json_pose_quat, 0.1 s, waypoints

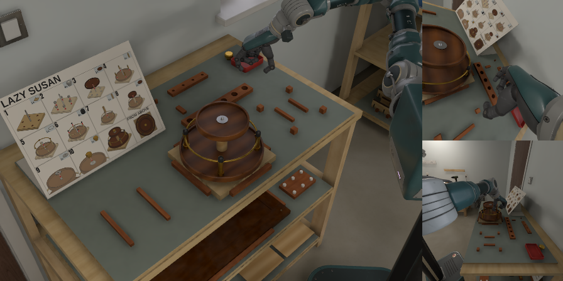R 437 -363 216, 0 5 -100, 99 -13 -1, 38, tips 17 12 116, 16 86 119, 5 44 90, -10 40 66, -21 39 59. Base. Camera 507 804 1066, 4 -71 -70, -100 -5 0
{"arm": {"position": [0.437, -0.363, 0.216], "rotation": [0.020, -0.750, -0.660, -0.014], "gripper": 0.038, "thumb": [0.017, 0.012, 0.116], "index": [0.016, 0.086, 0.119], "middle": [0.005, 0.044, 0.090], "ring": [-0.010, 0.040, 0.066], "little": [-0.021, 0.039, 0.059]}, "base": [0.000, 0.000, 0.000]}

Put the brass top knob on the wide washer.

{"arm": {"position": [0.437, -0.364, 0.217], "gripper": 0.093, "thumb": [0.015, -0.012, 0.123], "index": [0.021, 0.106, 0.124], "middle": [0.006, 0.098, 0.125], "little": [-0.021, 0.040, 0.059]}}
